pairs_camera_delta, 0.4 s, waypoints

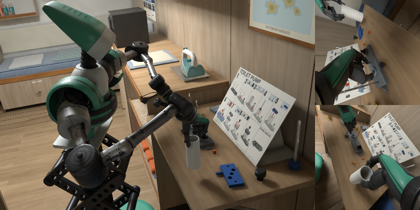R 129 125 1085, 6 89 45, 57 -40 72, 45, tips 15 15 124, 24 76 125, 6 75 125, -10 42 56, -22 42 51. L 128 68 1419, 58 66 48, -28 -39 88, 22, tips 15 -22 124, 16 -73 125, 6 -44 74, -10 -40 66, -21 -39 60. Base. Camera 1550, -10 -90 -42

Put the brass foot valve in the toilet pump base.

R: position x=+3 y=+3 z=-11 rotation rx=+0.0 ry=+0.5 rz=+0.4 grip=-15 thumb thumb_x=+1 thumb_y=+21 thumb_z=-4 index index_x=-1 index_y=-12 index_z=-2 middle middle_x=+0 middle_y=-10 middle_z=-2 ring ring_x=+0 ring_y=-1 ring_z=+1 little little_x=+0 little_y=+0 little_z=+0 | L: position x=-7 y=+33 z=+13 rotation rx=+1.0 ry=+3.6 rz=-2.4 grip=+1 thumb thumb_x=+0 thumb_y=+0 thumb_z=+0 index index_x=+0 index_y=+0 index_z=+0 middle middle_x=+0 middle_y=+0 middle_z=+0 ring ring_x=+0 ring_y=+0 ring_z=-1 little little_x=+0 little_y=+0 little_z=+0 | base forward=+0 left=+0 turn_left=+0.0
